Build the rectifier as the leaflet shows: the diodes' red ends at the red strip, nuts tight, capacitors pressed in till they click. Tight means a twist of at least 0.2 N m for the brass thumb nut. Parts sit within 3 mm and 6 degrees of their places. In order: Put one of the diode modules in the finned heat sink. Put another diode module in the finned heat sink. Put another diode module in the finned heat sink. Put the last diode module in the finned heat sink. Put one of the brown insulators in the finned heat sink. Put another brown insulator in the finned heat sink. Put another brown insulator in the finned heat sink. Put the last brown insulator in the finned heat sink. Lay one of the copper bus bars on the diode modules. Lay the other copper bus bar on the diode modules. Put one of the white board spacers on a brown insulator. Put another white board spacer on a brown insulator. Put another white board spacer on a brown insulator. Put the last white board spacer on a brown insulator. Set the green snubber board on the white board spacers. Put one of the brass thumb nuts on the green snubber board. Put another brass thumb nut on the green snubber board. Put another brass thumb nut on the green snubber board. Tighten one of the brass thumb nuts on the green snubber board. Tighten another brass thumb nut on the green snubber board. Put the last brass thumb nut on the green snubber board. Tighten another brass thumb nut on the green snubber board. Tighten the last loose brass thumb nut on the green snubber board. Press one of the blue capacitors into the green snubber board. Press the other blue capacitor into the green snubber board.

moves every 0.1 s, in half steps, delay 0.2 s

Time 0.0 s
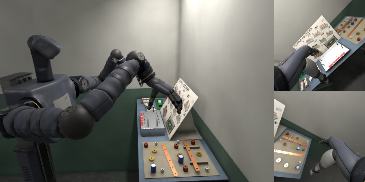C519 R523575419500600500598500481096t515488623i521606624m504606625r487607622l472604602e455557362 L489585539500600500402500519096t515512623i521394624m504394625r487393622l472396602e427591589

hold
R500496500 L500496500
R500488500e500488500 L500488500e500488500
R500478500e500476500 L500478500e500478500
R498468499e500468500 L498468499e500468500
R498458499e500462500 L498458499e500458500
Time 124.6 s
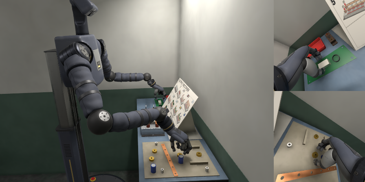C519 R547646443500600500594500466034t515522625i524571626m507571625r490540566l478539559e461580403 L543643618500600500400500499036t515479625i524427625m506427625r490460566l478461560e439589620

R500522500t500505500i500494500m500495500
R498512500t500504500i500494500m500495500
R500502500500498498500t500505500i500494500m500495500
Rt500500499i499499500m500495500
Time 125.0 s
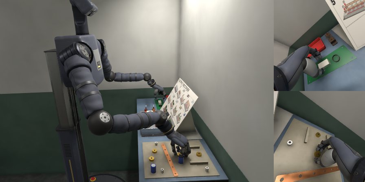C519 R547650443499600500594500466022t515528625i524564626m507565625r490540566l478539559e461581404 L543643618500600500400500499036t515479625i524427625m506427625r490460566l478461560e439589620

R498502500500500500500t501504499i499497499m500499499
R500500500t501510497i499494498m500497498r500500498l501500499
R500494500t501516496i499492498m499496498r500500497l501500497
R502488502t501514496
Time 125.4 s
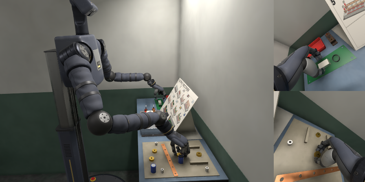C519 R547650443500600500594500467019t515528624i524562626m507563625r490540566l479539559e460582404 L543643618500600500400500499036t515479625i524427625m506427625r490460566l478461560e439589620

R504482506t501511498i499493498r500500497l501500497
R507484524r500500497
R510490537l501501498
R509502532t502511497r500500497l500500498
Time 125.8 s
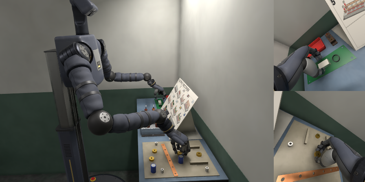C519 R548647446500600500594500467018t514529624i524562626m506562625r490540562l479539556e462582405 L543643618500600500400500499036t515479625i524427625m506427625r490460566l478461560e439589620

R505510518
R502512508r500501497l500500498
R500512502
R500512498e504498500
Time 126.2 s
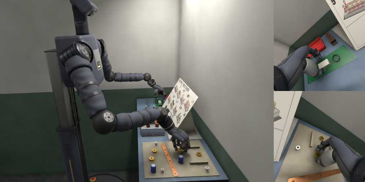C519 R549649451500600500594500467018t514529624i524562626m506562625r490540559l479539553e464584409 L543643618500600500400500499036t515479625i524427625m506427625r490460566l478461560e439589620

R500508500r499501498l500501499
R500504500
hold
Rt502513496i498492497r500502499l500501499
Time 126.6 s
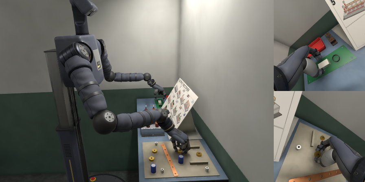C519 R550650450500600500594500467018t514529624i524562626m506562625r490541557l479540552e464583409 L543643618500600500400500499036t515479625i524427625m506427625r490460566l478461560e439589620

R500504500t502515496i498491497m500495498
Rt501512497i499493498m500496498r500501500 L500500502
R500502500t501504499i500498499m500499499r500499500 L500500500
Rt500499500i500501500m500501500l500499501
Rt500498500i500502500m500502500r500499500
Rt500496500i500503500m500503500
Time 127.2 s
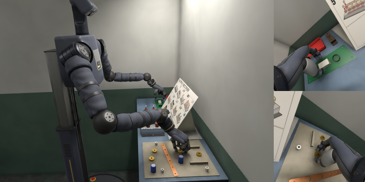C519 R550650450500600500594500467020t514528624i524563626m506563625r490542556l478541551e464583409 L543643618500600500400500499036t515479625i524427625m506427625r490460566l478461560e439589620

Rt500496500i500505500m500504500
R498500500t501491500i500511500m500508500r500499504l501499504
R498490500t501491500i499512500l501499503
R500480498r500499507l501499506
R502476498t501500500i500501500
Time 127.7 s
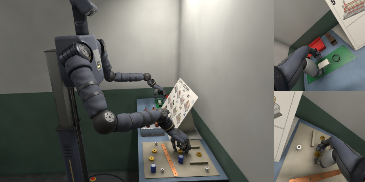C519 R549650451500600500594500467034t515522624i524571626m506570625r490541558l478540554e464583409 L543643618500600500400500499036t515479625i524427625m506427625r490460566l478461560e439589620

R500478500t500502500i500497500r500500504
Rt500503500r500500502l500500502
R500496500i500498500r500500502
hold
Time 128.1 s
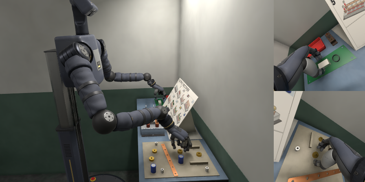C519 R549645450500600500594500467039t515520624i524574625m506572625r490540564l479539558e464582407 L543643618500600500400500499036t515479625i524427625m506427625r490460566l478461560e439589620

hold
Rt500499500i500501500
Rt500492502i499510502m500492496
Rt500481502i496521502m499478480
Rt500473500i494527499m500472460
Rt500476497i494521496m501481460
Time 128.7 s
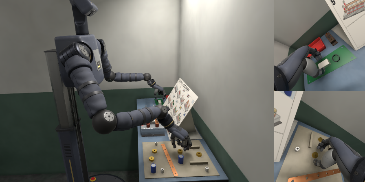C519 R549645450500600500594500467043t515516625i523580627m506567622r490540566l479539560e464582407 L543643618500600500400500499036t515479625i524427625m506427625r490460566l478461560e439589620

Ri495511497
Rm501500488
hold
Rm500501497
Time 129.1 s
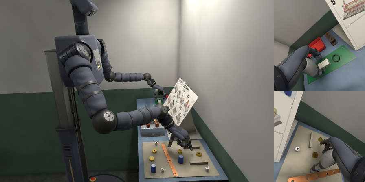C519 R549645450500600500594500467069t515490624i516605624m506543580r490540566l479539560e464582407 L543643618500600500400500499036t515479625i524427625m506427625r490460566l478461560e439589620

R498500500t500507501i500492501
R496498498500498500500t500511501i500488501
R494496496500496500500t500514501i500490500
R494494496500494500500t500511497i500495498
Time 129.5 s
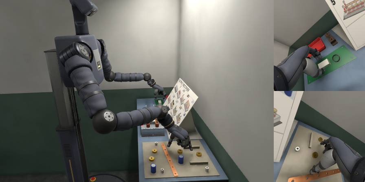C519 R549645450500600500594500467063t515492624i515597626m506544574r490540566l479539560e464582407 L543643618500600500400500499036t515479625i524427625m506427625r490460566l478461560e439589620

R494496496t500511490i500492489
R494498498500496500500t501512483i501488482
R492498496500492500500t501509486i501490484
R488498493500490500500t501511491i501491492
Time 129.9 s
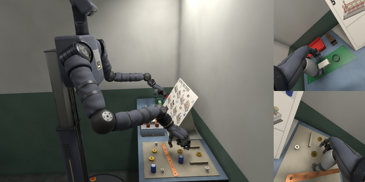C519 R548644450500600500595500470043t515507621i515587623m506544574r490540566l479539560e463581405 L543643618500600500400500499036t515479625i524427625m506427625r490460566l478461560e439589620

R486498491500490500500t501511497i501490499
R486498491500490500500t499502500i500497500
R486500491500490500500t500502499i501496498m500500498r500500499l500501499
R486500493500488500500i500498500m500499500r500499500l501500500
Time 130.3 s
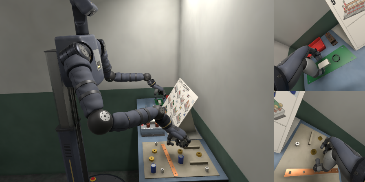C519 R546644448500600500597500478019t517523607i517570608m506544574r490540566l479539560e460579401 L543643618500600500400500499036t515479625i524427625m506427625r490460566l478461560e439589620

R484500491500488500500m500500501r500500501
R482502491502486500500t500501500i500500501m500500501r500500501l500500501
R480502489500486500500t500503500i500496499m500500499r500501499l500500499
R482502489500486500500i500499500m500501500r500500499l500501500
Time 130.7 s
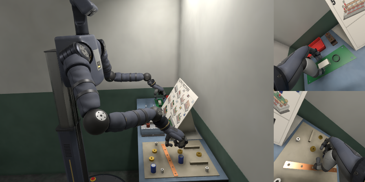C519 R543644447500600500599500485018t517523606i517569608m506543574r490540566l479539559e458577399 L543643618500600500400500499036t515479625i524427625m506427625r490460566l478461560e439589620

R484502489500488500500i500497499m500500499l500500499
R484502491500488500500i500501500m500500501r500500501l500500501
R484502491500488502500
R486502491500490502500
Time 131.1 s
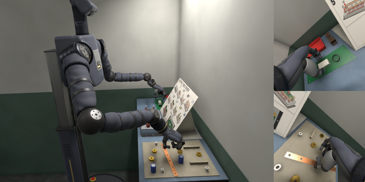C519 R538644444501600499600499497014t517526606i517566607m506544574r490540565l479539559e454573394 L543643618500600500400500499036t515479625i524427625m506427625r490460566l478461560e439589620

R488502493502490500500i500501500
R486504493502490500500
R488504493500492500500
R492504496500494500500
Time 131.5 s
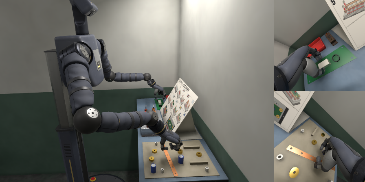C519 R536645443500600500600500504014t517526606i517568607m506543574r490540566l479539560e453571391 L543643618500600500400500499036t515479625i524427625m506427625r490460566l478461560e439589620

R494504496500496500500
R496504496500496500500
R496504498500496500500
R496504498500496500500
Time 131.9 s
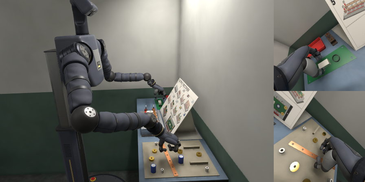C519 R534646441500600500600500509014t517526606i517568607m506543574r490540566l479539560e451570390 L543643618500600500400500499036t515479625i524427625m506427625r490460566l478461560e439589620

R496504498
hold
hold
hold
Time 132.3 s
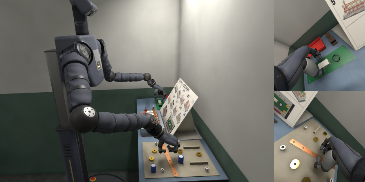C519 R533647441500600500599500512014t517526606i517568607m506543574r490540566l479539560e451569389 L543643618500600500400500499036t515479625i524427625m506427625r490460566l478461560e439589620

R500516500
R500534500
R498540500
R500534500
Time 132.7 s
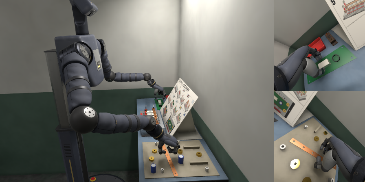C519 R533650441500600500599500512014t517526606i517568607m506543574r490540566l479539560e451571391 L543643618500600500400500499036t515479625i524427625m506427625r490460566l478461560e439589620

R500518500
hold
hold
Rt501504501i500496501
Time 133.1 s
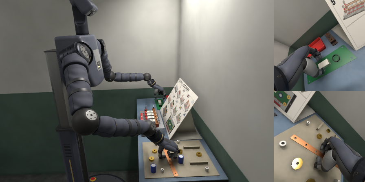C519 R533655441500600500599500512014t517526606i517568607m506543575r490540566l479539560e451573392 L543643618500600500400500499036t515479625i524427625m506427625r490460566l478461560e439589620

R500502500
Ri500495500
Rt500502500i500495500
Ri501495500
Rt500502500i501495501
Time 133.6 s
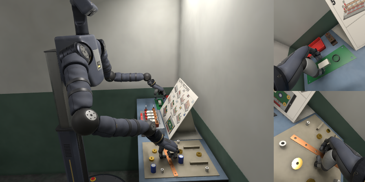C519 R533655441500600500599500512008t518530607i518563607m506543574r490540566l479539560e451573392 L543643618500600500400500499036t515479625i524427625m506427625r490460566l478461560e439589620

Rt500503500i500495501
Rt500500499i500499499
Rt500503498i500498498m500500498r500500498l500500498
Ri501497498m500500497r500500497l501500497
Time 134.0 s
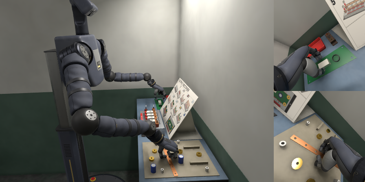C519 R533655441500600500599500512006t517531607i518559608m506543574r490540566l479539560e451573392 L543643618500600500400500499036t515479625i524427625m506427625r490460566l478461560e439589620

R500500500t501504498m500500497
R500498500i501495498m500500497r500500497l501500497e504492496
R500494500t500503498m500500497r500500497
R502488500m500500497r500500497l500500498
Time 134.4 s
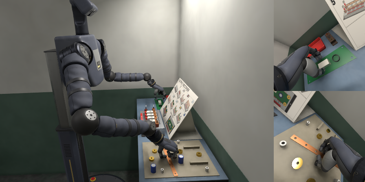C519 R533655441500600500599500512005t518532607i518560608m506543572r490540564l479539557e451573392 L543643618500600500400500499036t515479625i524427625m506427625r490460566l478461560e439589620

R500484500m500500497r500500497l500500498
R500484500
R500488500m500500497r500501498l500501498
R500490500
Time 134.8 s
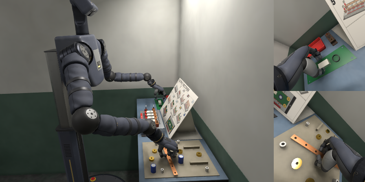C519 R533653441500600500599500512005t518532607i518560608m506544568r490540560l479539554e451571391 L543643618500600500400500499036t515479625i524427625m506427625r490460566l478461560e439589620

hold
R502496500m500501499r499501499l500501499
R500498500
hold
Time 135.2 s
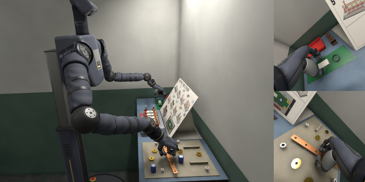C519 R533651441500600500599500512005t518532607i518560608m506544565r491541558l479540553e451571391 L543643618500600500400500499036t515479625i524427625m506427625r490460566l478461560e439589620

hold
R500482500
R498462500
R494438506
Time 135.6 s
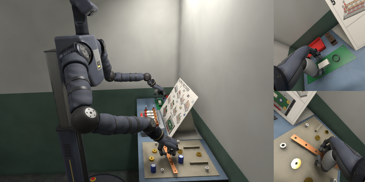C519 R533650441500600500599500512006t518532607i518560608m506545564r490542558l478541552e451570390 L543643618500600500400500499036t515479625i524427625m506427625r490460566l478461560e439589620

R481424517
R460432544
R443452574500502500500
R447468600500504500500
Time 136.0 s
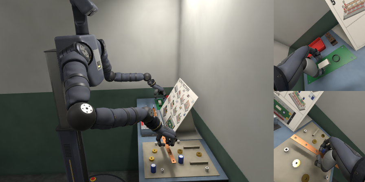C519 R528635445500600500599500512006t518532607i518560608m506545564r490542558l478541552e449565386 L543643618500600500400500499036t515479625i524427625m506427625r490460566l478461560e439589620

R461478614500504502500e532556547
R473482621500504502500e545564566
R481482621500504500500e546568580
R483482621500504500500e548566592
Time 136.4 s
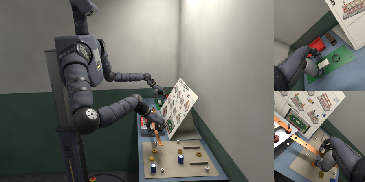C519 R519629469500600500600500508006t518532607i518560608m506545564r490542558l478541552e455576396 L543643618500600500400500499036t515479625i524427625m506427625r490460566l478461560e439589620

R483480621e547560602
R485480621500504500500e545552610
R485480621e543542616
R485484621500502500500e537532620
